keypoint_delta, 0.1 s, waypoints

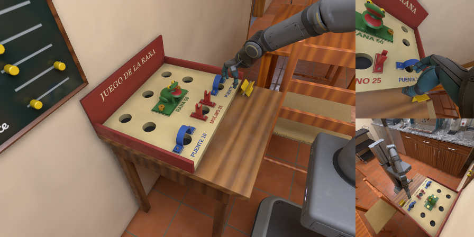R 162 509 698, 0 100 -2, -38 2 92, 53, tips 12 6 104, 18 72 105, 3 72 105. Base. Camera 623, -5 70 71, 100 8 0

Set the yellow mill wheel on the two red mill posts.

R540500529515501516485499488t500499500i500500500m500499500 B499500500
